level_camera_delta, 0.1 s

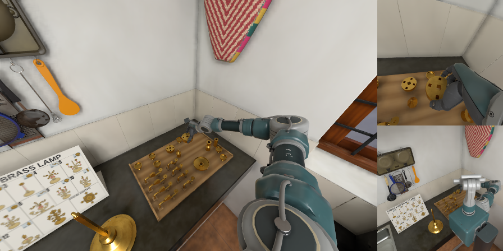R -8 558 595, -39 92 -5, -13 0 99, 46, tips 14 5 125, 14 87 125, 6 45 63, -10 42 57, -22 41 51. Base. Head -40 38. Camera 700, 0 62 79, 100 0 0

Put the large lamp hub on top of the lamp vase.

R446468462500475500485t503533496i504467495m500500500r499501499l500500500 B500500500
